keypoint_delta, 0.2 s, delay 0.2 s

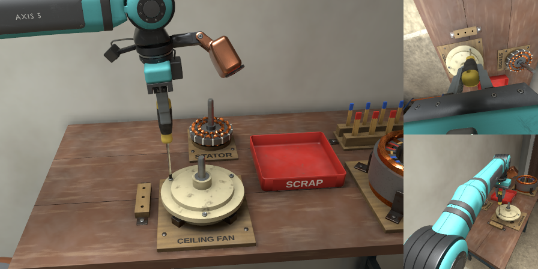R -86 410 733, 6 100 1, -11 0 99, 31. Camera 639, -1 53 84, 100 3 0

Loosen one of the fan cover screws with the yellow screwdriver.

R505501495522501545456500476
